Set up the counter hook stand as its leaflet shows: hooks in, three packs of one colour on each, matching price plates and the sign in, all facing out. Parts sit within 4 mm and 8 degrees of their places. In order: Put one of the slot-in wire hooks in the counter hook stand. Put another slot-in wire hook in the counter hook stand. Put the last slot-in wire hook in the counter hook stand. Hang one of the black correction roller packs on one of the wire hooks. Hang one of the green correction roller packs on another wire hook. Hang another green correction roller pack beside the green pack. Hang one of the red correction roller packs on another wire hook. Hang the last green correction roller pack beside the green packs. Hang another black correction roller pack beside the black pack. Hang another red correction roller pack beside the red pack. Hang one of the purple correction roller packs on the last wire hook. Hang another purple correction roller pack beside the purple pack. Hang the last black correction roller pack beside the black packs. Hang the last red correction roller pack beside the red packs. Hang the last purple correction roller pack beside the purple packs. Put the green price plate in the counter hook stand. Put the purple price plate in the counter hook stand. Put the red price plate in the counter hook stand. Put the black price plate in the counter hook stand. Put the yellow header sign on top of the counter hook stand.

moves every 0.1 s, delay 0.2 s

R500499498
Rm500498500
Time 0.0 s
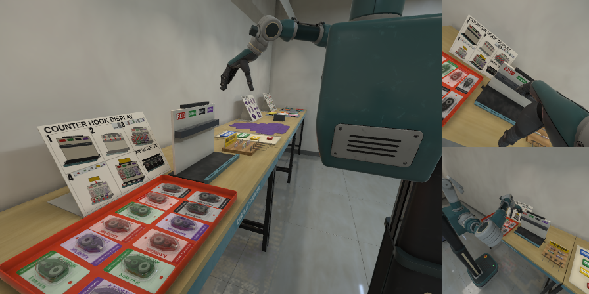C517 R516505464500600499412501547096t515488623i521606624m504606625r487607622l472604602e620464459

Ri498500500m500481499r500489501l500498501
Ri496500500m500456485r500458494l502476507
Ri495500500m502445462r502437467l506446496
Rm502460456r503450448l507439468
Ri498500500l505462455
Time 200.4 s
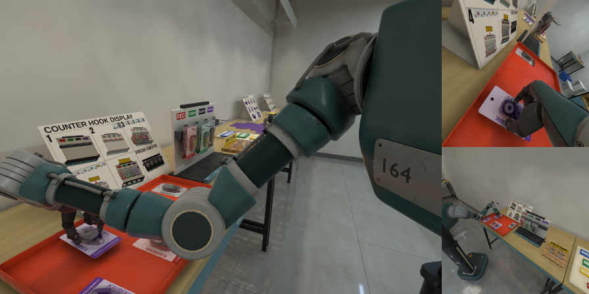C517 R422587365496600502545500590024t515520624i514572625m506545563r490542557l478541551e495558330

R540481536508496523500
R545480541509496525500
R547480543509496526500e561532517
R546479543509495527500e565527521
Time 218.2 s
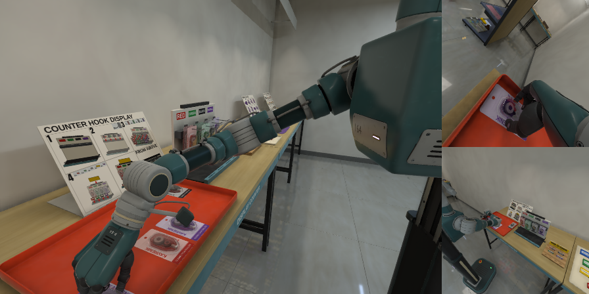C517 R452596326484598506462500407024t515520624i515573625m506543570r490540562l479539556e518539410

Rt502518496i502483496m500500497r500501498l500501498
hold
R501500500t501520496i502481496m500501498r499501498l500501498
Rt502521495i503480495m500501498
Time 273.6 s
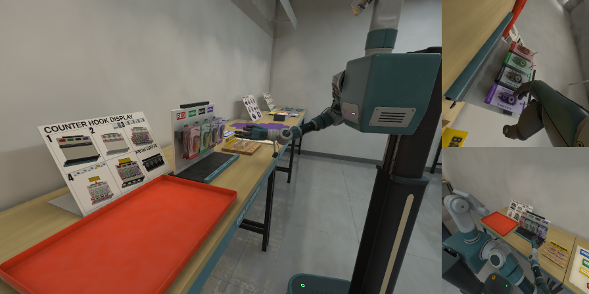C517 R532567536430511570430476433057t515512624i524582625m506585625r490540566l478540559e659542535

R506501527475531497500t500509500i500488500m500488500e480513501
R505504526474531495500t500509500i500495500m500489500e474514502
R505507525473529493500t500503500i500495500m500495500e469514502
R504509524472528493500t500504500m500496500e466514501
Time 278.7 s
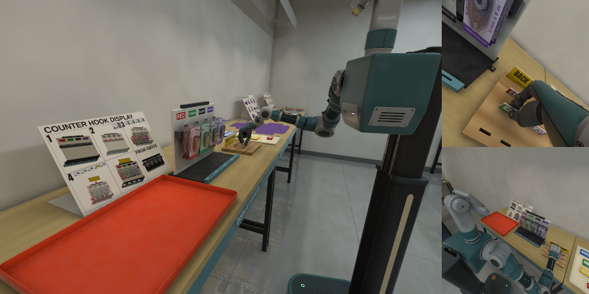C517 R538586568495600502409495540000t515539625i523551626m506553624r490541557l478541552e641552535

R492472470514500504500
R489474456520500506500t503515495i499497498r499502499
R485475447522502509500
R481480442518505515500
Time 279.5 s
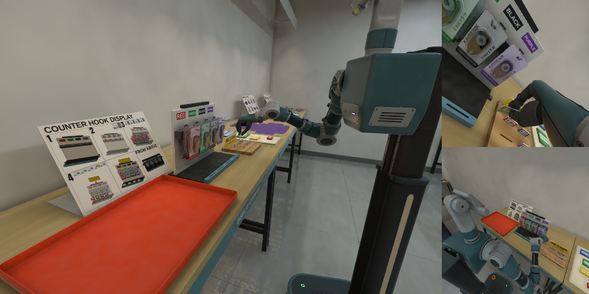C517 R528566538470587539419455539000t514539625i523550626m507554625r490543556l478542551e638569516

R473512440496498505500
R471515440497494495500
R471516441497491490500
R473516443497490488500
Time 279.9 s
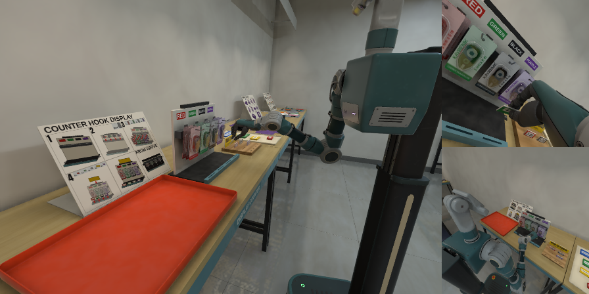C517 R517568513456583534429445544000t514539625i523550626m507554625r490543556l478542551e628579496

R475515447497491488500e463499493
R480514457498493490500e469496504
R486515470498495493500e480497504
R493517483499497496500t504515494i499497498
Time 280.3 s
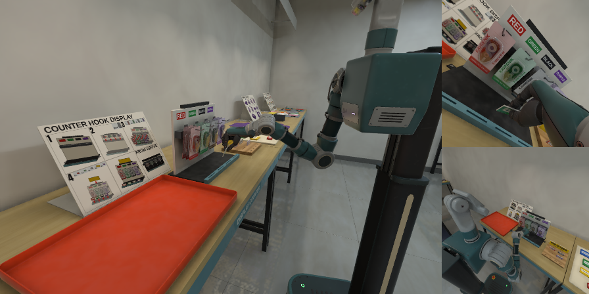C517 R507575490467591527416459535000t514539625i523550626m507554625r490543556l478542551e613579491

R498516491
R501511496
R501504498499499500500
R500500499
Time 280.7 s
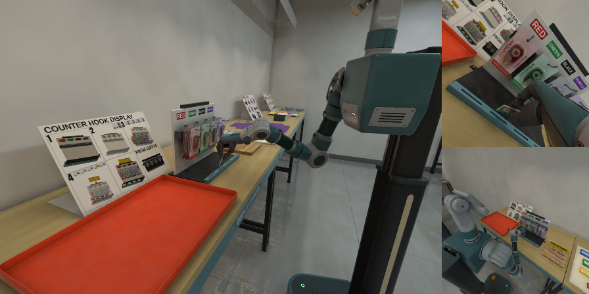C517 R505582484471592525413464533000t514539624i523550626m507554625r490543556l478542551e613579490

hold
hold
hold
hold
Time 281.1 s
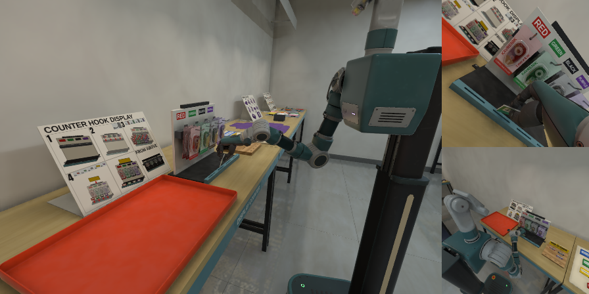C517 R505582483471593524413464532000t514539624i523550626m507554625r490543556l478542551e613579490

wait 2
R501500499500502501500
R501500499500504501500
R501500499499504501500e498500499
R500500499499504501500e497498504
R500500500499504501500e496498506
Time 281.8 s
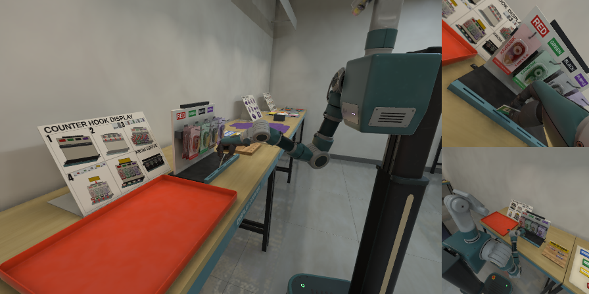C517 R505583483471593524414463536000t514539624i523550626m507554625r490543556l478542551e612580489

R500500499499504501500e496498504
R501500499499504501500
R501500498499504501500
R501500498499505501500e497500499
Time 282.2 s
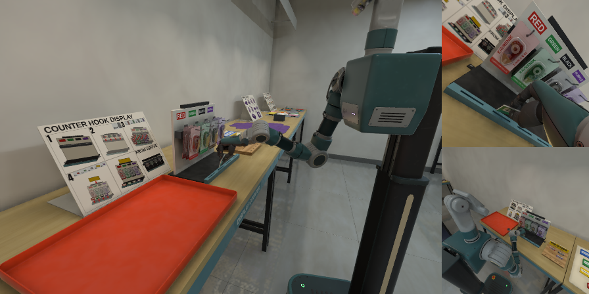C517 R505583484471593525417463542000t514539624i523550626m507554625r490543556l478542551e611579491

R500500499499505501500
R500500500499504501500t505515495i500498498e496498506
R500500499499504501500e496498506
R501501499499503501500
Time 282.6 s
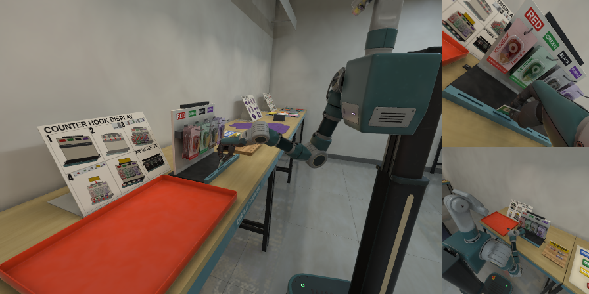C517 R505583483471593525420463547000t515539624i523550626m507554625r490543556l478542551e610579490

R501502499499503501500
R501502499
hold
hold
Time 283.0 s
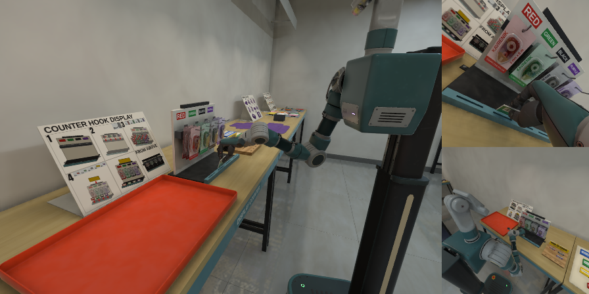C517 R505584484471593525423463551000t515539624i524550626m507554625r490543556l478542551e609578491

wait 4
R501500499
R502501499
R502502499
R502503499
R501503499
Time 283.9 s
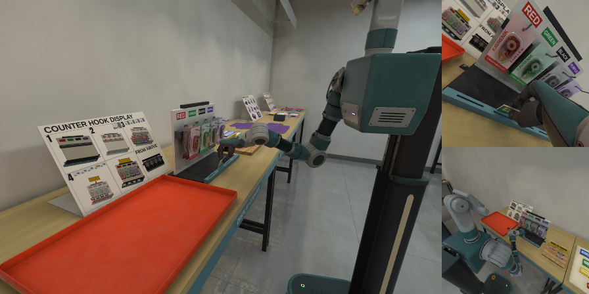C517 R505585484471593525423463551000t515539624i524550626m507554625r490543556l478542551e610579491

R500503499
R501502499
R502502499
R501501499499500498500
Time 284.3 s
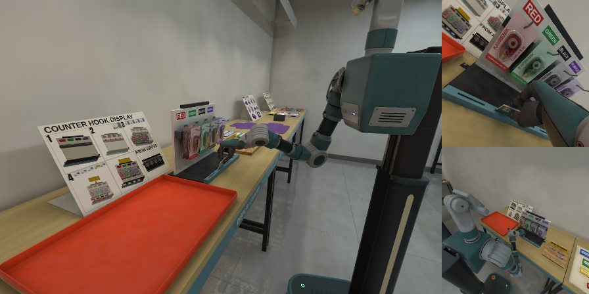C517 R505586484471593525423463551000t515539624i524551626m507554625r490543556l478542551e611579490

R499500499498500495500
R497500500496500491500e483496503
R495500500494501488500e475492509
R493499502493501486500e470489510
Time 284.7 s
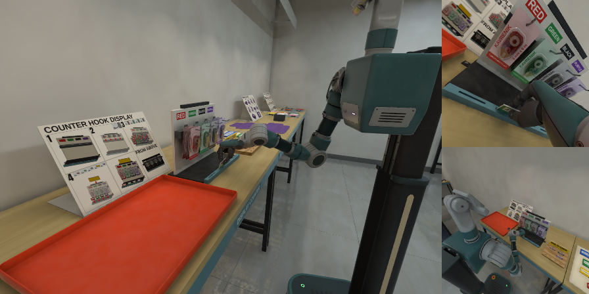C517 R505587484478595522420469552000t515539624i524551626m507554625r490543556l478542551e608578490

R493499502493501486500e470489505
R494500501494501487500e473489505
R497501500496501491500e483492504
R499502500498501497500
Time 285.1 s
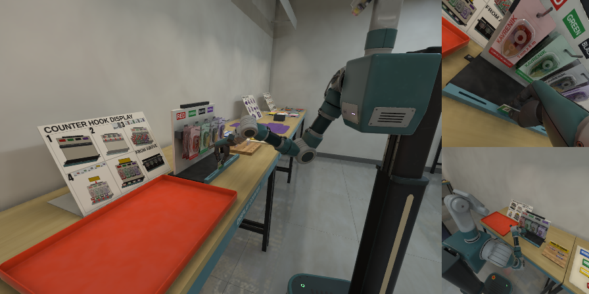C517 R503587484497599514417490555000t515539624i524551626m507554625r490543556l478542551e596574493

R501503500496500501500
R502504501494500504500
R503504503493500504500
R503503502494500504500
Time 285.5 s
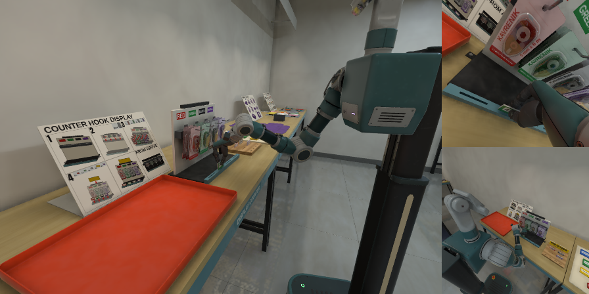C517 R502589485499600508417494556000t515539624i524551626m507554625r490543556l478542551e596574494

R502501501496500502500
R501500500
hold
hold
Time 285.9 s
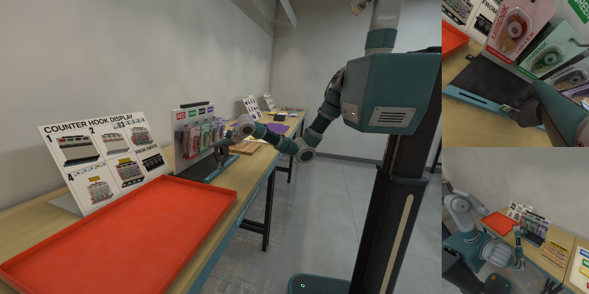C517 R503590486496600502418495556000t515539624i524551626m507554625r490543556l478542551e599575494

hold
hold
R501500499
R501501499
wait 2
Rt502508498i500499500m500498499
Rt500499500i500501500m500499500
Rm500501500
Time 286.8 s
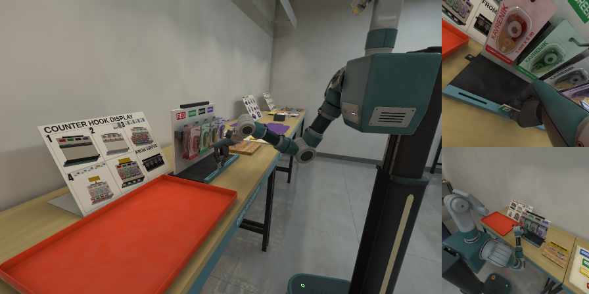C517 R503590486496600502418495556000t515539624i524551626m507554625r490543556l478542551e599575494

Rt500498500i500502501m500502500
Rt500499500i501506502m500503500
Rt501498500i500505501m500503500
Rt500496499i499507499m500505500r500498504l501498502
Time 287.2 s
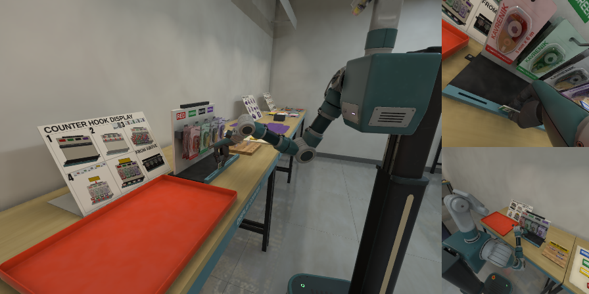C517 R503590486496600502418495556002t515536625i524551626m507556625r490543556l478542551e599575494

Rt500497499i500507499m500503500r500499503l500499503
Ri500506499r500498507l501498505
Ri500502500r500500504l500499504
Rr500500504
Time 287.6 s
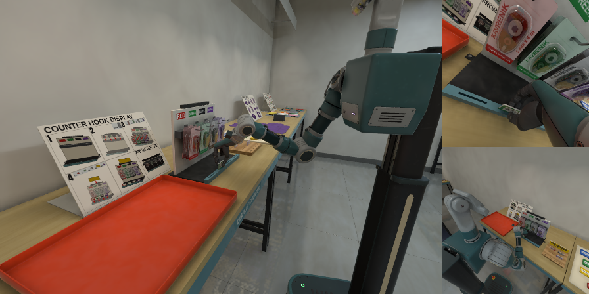C517 R503590486496600502418495556011t515533624i523558626m507560625r490542558l478541553e599575494

Rr500500502l500500502
Rr500500502
Rr500500502l501500502
hold
R501493499r500499501
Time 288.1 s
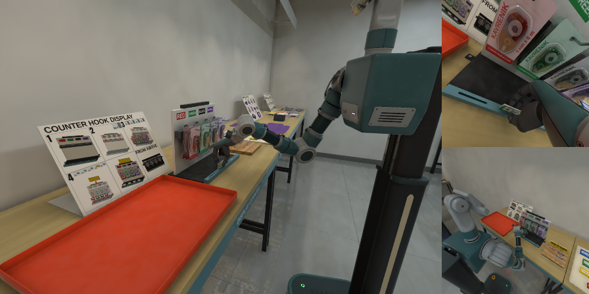C517 R503590486496600502418495556012t515533624i523560626m507560625r490541565l478540559e599575494

R503483499r500499501
R507475502500499500500t500496501i500504500m500504501
R510475508
R515481520499498499500t500497500
R520490531497496499500
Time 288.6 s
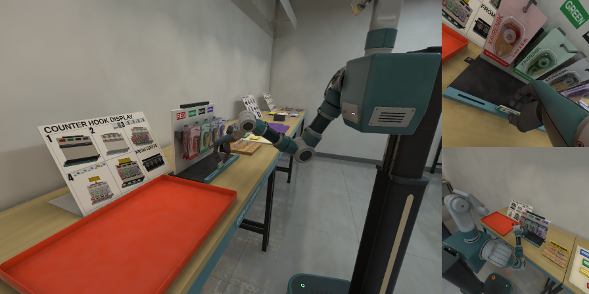C517 R504583486496600502417495556016t515531624i523562626m507562625r490540566l479540559e598574496

R526496543497495498500e528495533
R529498552497494498500
R531498557498494498500
R531499558498495498500
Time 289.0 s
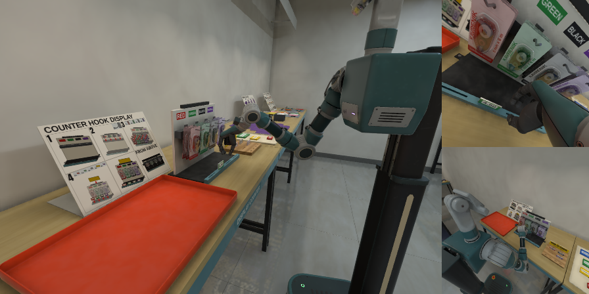C517 R513579501498600499414499551020t515529624i523564626m507564626r490540566l479540559e607572508

R530498557500496498500
R529498558501497497500
R528499559502498497500
R527499559504499497500
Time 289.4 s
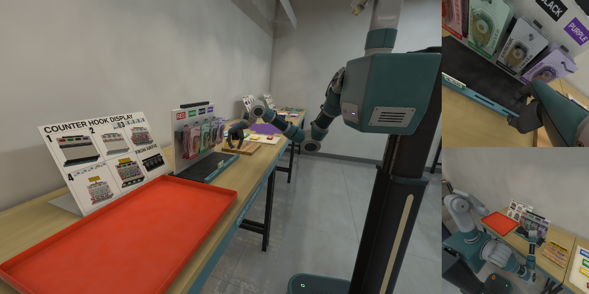C517 R524579526501600497411502545020t515529624i523564626m507564626r490540566l479540559e621566521

R526499559504499498500
R526499559504499498500
R526499560503499500500
R526499560502499502500
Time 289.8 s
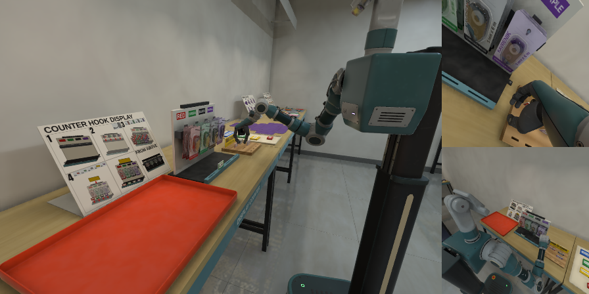C517 R534579551505600501410504544020t515529624i523564626m507564626r490540566l479540559e631560529

R525499557501498504500
R523498552501498506500
R519501543501498506500
R515505532500499505500
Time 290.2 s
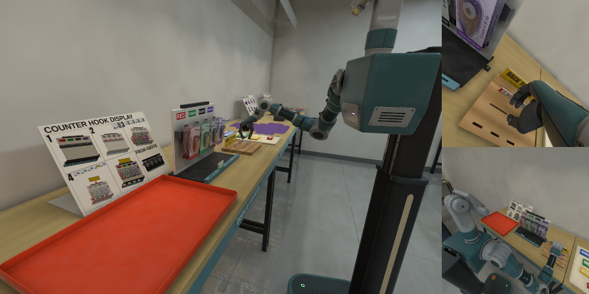C517 R543579576502600503409500542020t515529624i523564626m507564626r490540566l479540559e637554533

R509511519500499503500
R505515509
R502513502
R501507499
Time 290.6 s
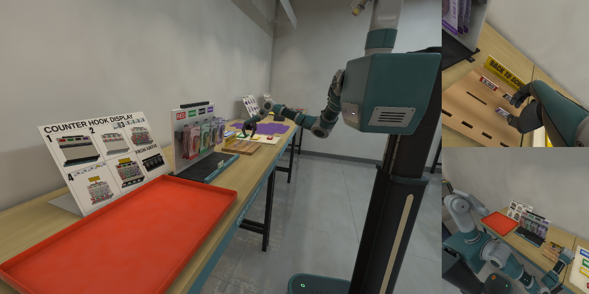C517 R548582589495600502408495540020t515529624i523564626m507564626r490540566l479540559e638554533

hold
hold
hold
hold
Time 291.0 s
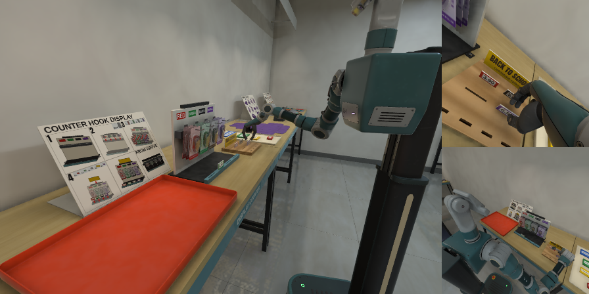C517 R548585589496600503408495540020t515529624i523564626m507564626r490540566l479540559e638555533

hold
hold
R500498498
hold
R501498499
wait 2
R501505498
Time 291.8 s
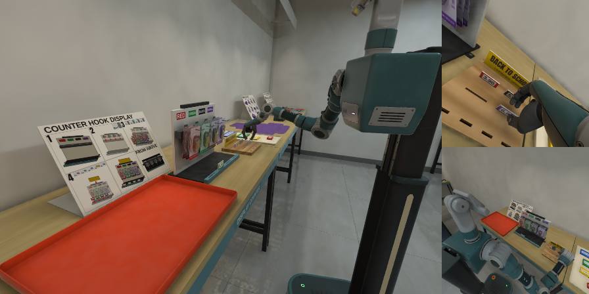C517 R548585589496600503408495540020t515529624i523564626m507564626r490540566l479540559e638555533

R500511498
R500514498
R500511499500500501500
R501506499
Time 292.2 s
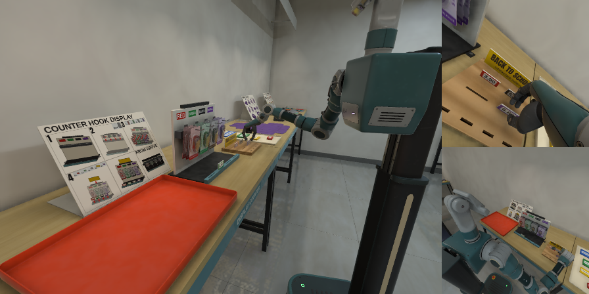C517 R548588589496600503408495540020t515529624i523564626m507564626r490540566l479540559e638556532

R501502499
hold
Rt500502501i500496500m500496500
Rt500504501i500494500m500494500
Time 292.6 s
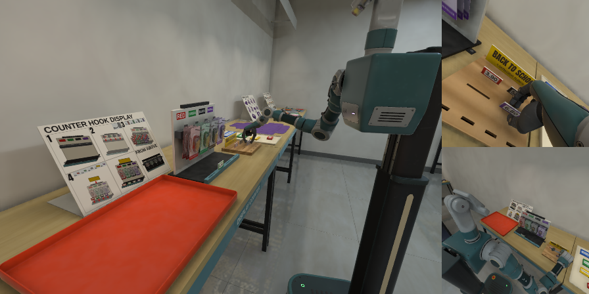C517 R548591589495600502409494540020t515529624i523564626m507564626r490540566l479540559e638556531

Rt500505500i500494500m500494500
Rt500507499i500494499m500494499
Rt500506499i500494499m500494499
Rt500505500i500494500m500494500
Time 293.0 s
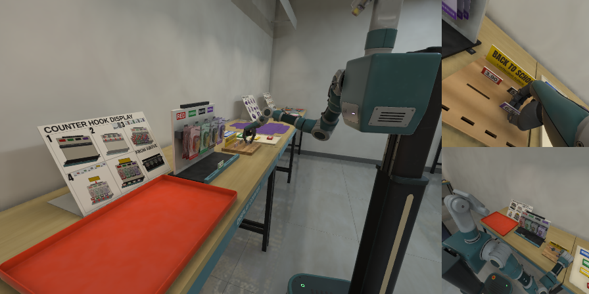C517 R548591589495600502409494540008t515534625i523557626m507557626r490540566l479540559e638556531

Rt500504500m499495500
Rt500501500i500500499m499500500
Rt501506497i499498498m499498498r500500499l500500499
Rt501511496i499496498m500496497r500500497l500500497
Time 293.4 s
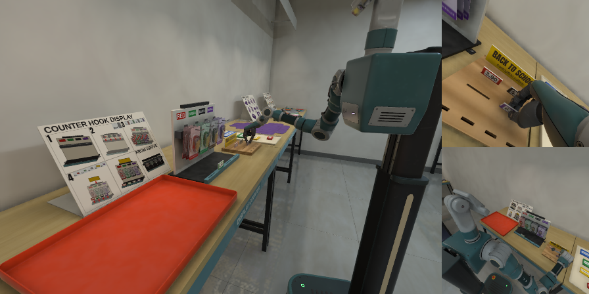C517 R548590589495600502409494540001t515537625i524553626m506553626r490540566l479540559e638556531

Rt501512495i499495498m500495497
Rt501511496i499494498m500494497r500500497
Rr500500497l501501498
Rl501501498
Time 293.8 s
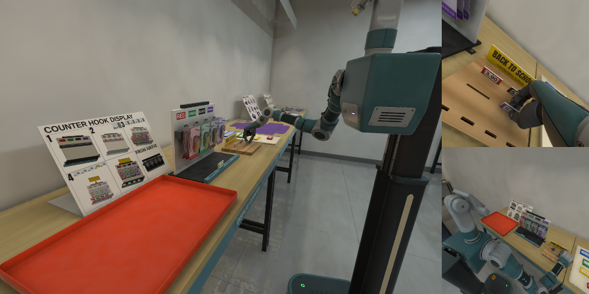C517 R548591589495600502409494540000t515539624i524553625m506553625r490540563l478540556e638556531

Rr500500497l501501498
R501497499
R501490499r500501497l500500498
R501480499
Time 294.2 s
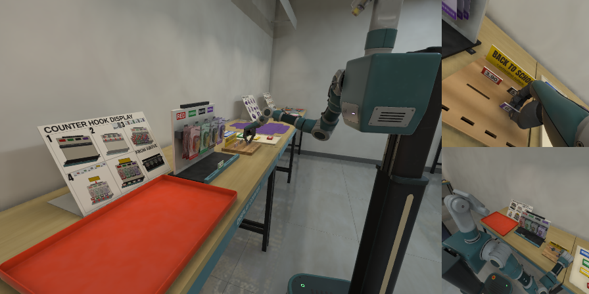C517 R548590589495600502409494540000t515539624i524553625m507553625r490540560l479541554e638556531

R501472498500502502500r500501498l500500498
R501470497500506504500
R501476496500512507500
R500485495500518511500r500501499l500501499
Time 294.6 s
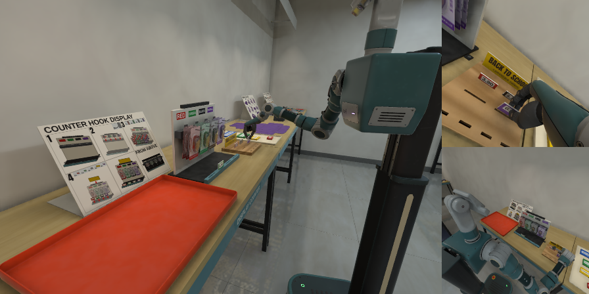C517 R548581589492600502410492543000t515539624i524553625m507553625r490541557l478541552e639555533

R499492493501524516500
R499495491501528518500
R498495488500528514500
R496494485498523506500e476523471
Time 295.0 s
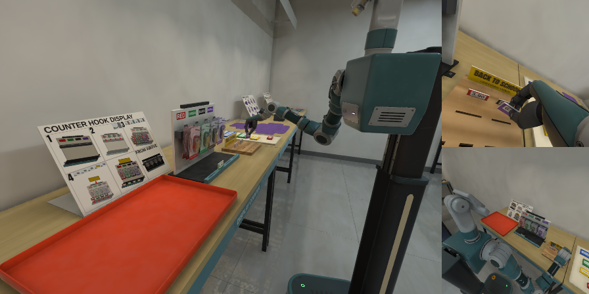C517 R546576587474596508431476568000t515539624i524553625m507553625r490542556l478542551e639565521

R492492480496513492500
R489493473494503481500
R485494462497493481500
R481498451501487487500
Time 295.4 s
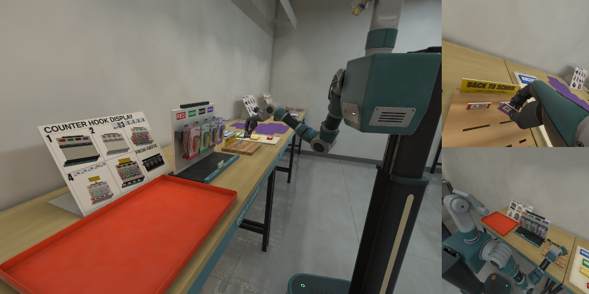C517 R544574579481598508446483582000t515539624i524553625m507553625r490542556l478542551e630569517

R478502441506482495500
R476504438510481501500
R476506437511480505500
R476506438511480506500
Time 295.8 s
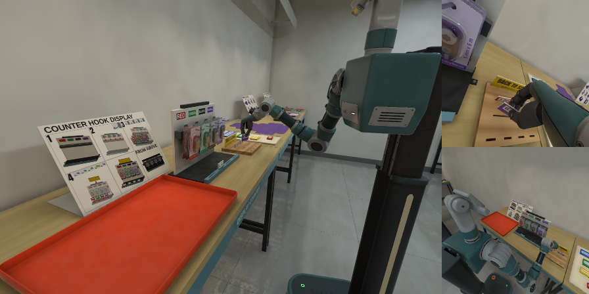C517 R536574557489598513428483567000t515539624i524553625m507553625r490542556l478542551e630570515

R477506442510481506500
R479505447509483505500
R483507458507487504500
R488510469505490503500
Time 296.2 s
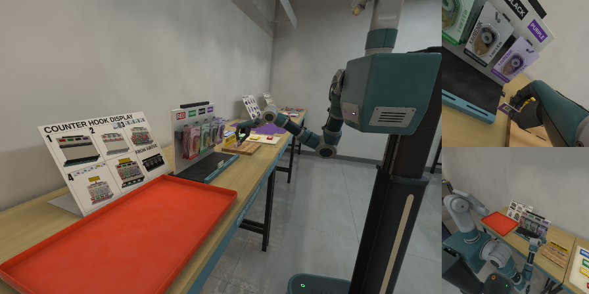C517 R527576533476594523415468543000t515539624i524553625m507553625r490542556l478542551e634574507

R494514482503494502500
R498516491501497501500e508501497
R500511497
hold
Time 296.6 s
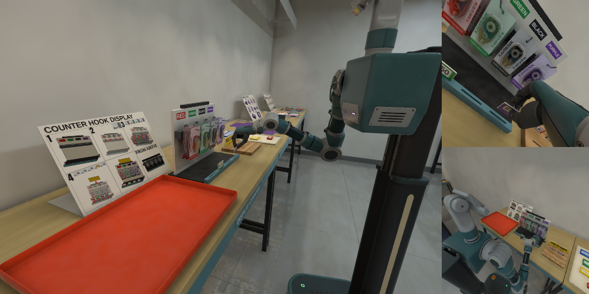C517 R524582524471592525413464533000t515539624i524553625m507553625r490542556l478542551e636575503

hold
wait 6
R500500499
R500503500
R500505500
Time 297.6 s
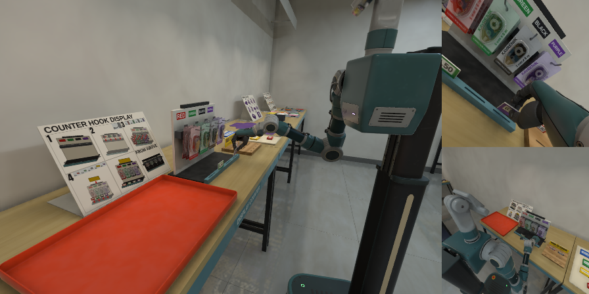C517 R524583524471592525413464533000t515539624i524553625m507553625r490542556l478542551e637576503

R500505499
R500504499
R501504499
R501503499
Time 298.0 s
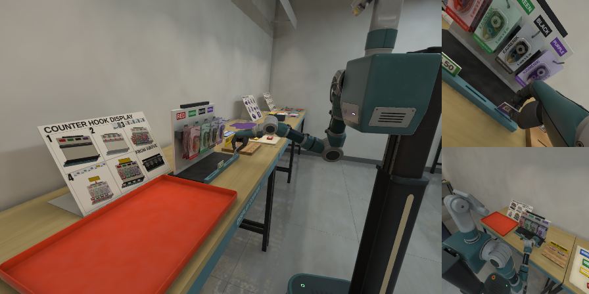C517 R523585524471592524413464533000t515539624i524553625m507553625r490542556l478542551e637576503

R501502499t501510497i498494498m499495498r499501499
R501501498
R501501499499500498500
R499500500497501495500
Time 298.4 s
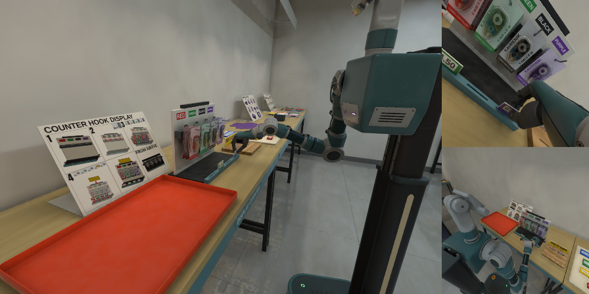C517 R523586524471593524413464533000t515539624i523553625m506553625r490543556l478542551e638576502

R496499501495502491500
R494500501493502488500
R493500502492502486500
R493500502492502486500
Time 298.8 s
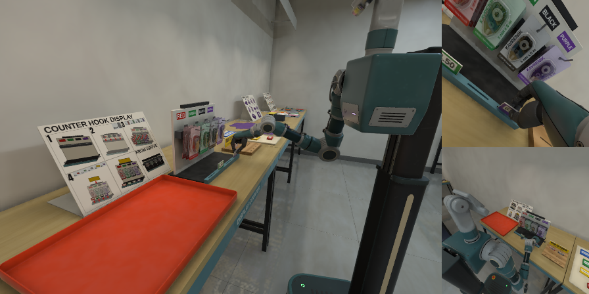C517 R522587525482597519410476536000t515539624i523553625m506552625r489543556l478542551e631575505

R496500501495502490500
R499502500
R502503500497500500500
R503504501494500503500
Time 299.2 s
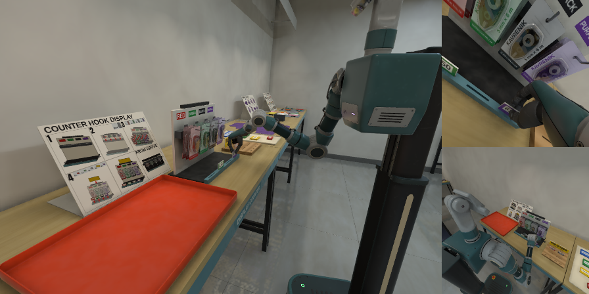C517 R521588526497599513409492540000t515539624i523552625m506552625r489543556l478542551e621574508

R502504503492500504500
R502504502493500504500
R502502501496500503500
hold
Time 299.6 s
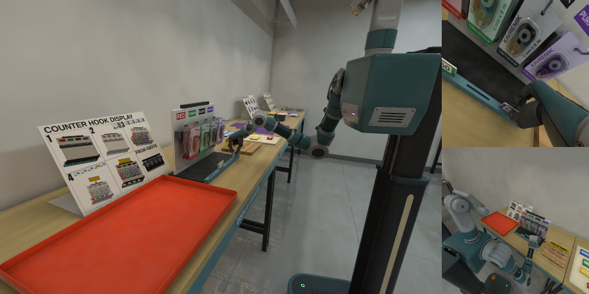C517 R521589526493600503409492540000t515539624i523552625m506553625r489543556l478542551e623574508

hold
R500501500500500500500t501509497i499495498m500496498
Rt500504499i500498499m500498499
R501500499t500499500i500501500m500501500
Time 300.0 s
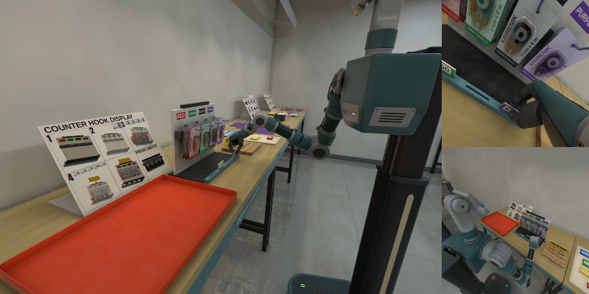C517 R521590526491600502409492540000t515539624i523552625m506553625r489543556l478542551e624574508

Rt500499500i500501500
Rt500498500i500502500m500502500
Rt500498500i500502500m500502500
Rt500496500i500504500m500504500
